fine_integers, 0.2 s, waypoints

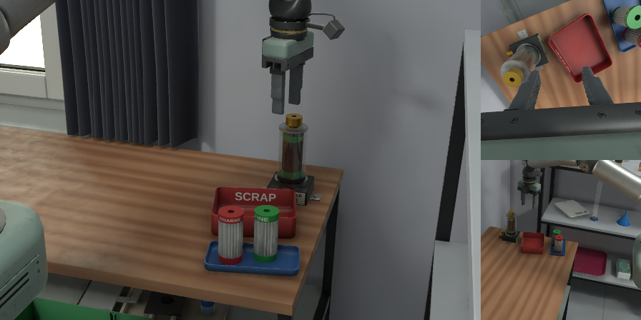R 689 -242 930, 0 0 -100, -97 24 0, 55. Base. Camera -494 -497 1336, 88 25 -40, 28 -96 2
68943,-24238,92954,19328,-24686,18,5460,0,0,0

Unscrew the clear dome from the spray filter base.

69577,-24128,93059,17703,-25968,-41,5460,0,0,0
